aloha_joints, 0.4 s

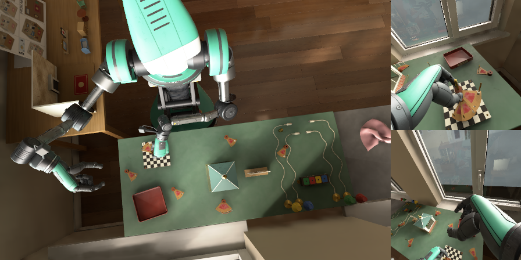R joints 78 46 -7 88 87 -100 43, 520 -273 1257, -4 74 -67, 100 6 1, 28, tips 15 17 124, 15 76 126, 6 43 74, -10 40 66, -21 39 59. L joints 50 10 -68 112 10 -84 88, 427 -157 872, 4 -45 -89, -100 -4 -3, 8, tips 15 -29 124, 16 -59 126, 6 -46 62, -10 -43 56, -22 -42 51. Torso joints 223. Base. Camera 543 55 2022, -18 2 -98, 12 99 0
[0.871, 0.171, -1.189, 1.953, 0.168, -1.469, 1.537, 0.09, 0.015, -0.029, 0.124, 0.016, -0.059, 0.126, 0.006, -0.046, 0.062, -0.010, -0.043, 0.056, -0.022, -0.042, 0.051, 1.360, 0.805, -0.120, 1.528, 1.516, -1.752, 0.750, 0.29, 0.015, 0.017, 0.124, 0.015, 0.076, 0.126, 0.006, 0.043, 0.074, -0.010, 0.040, 0.066, -0.021, 0.039, 0.059, 0.223, 0.000, 0.000, 0.000]

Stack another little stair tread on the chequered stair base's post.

[0.861, 0.180, -1.197, 1.943, 0.166, -1.437, 1.528, 0.00, 0.017, -0.045, 0.119, 0.019, -0.041, 0.119, 0.006, -0.045, 0.062, -0.010, -0.044, 0.055, -0.022, -0.042, 0.051, 1.360, 0.806, -0.119, 1.529, 1.516, -1.753, 0.750, 0.29, 0.015, 0.017, 0.124, 0.015, 0.076, 0.126, 0.006, 0.043, 0.074, -0.010, 0.040, 0.066, -0.021, 0.040, 0.060, 0.223, 0.000, 0.000, 0.000]
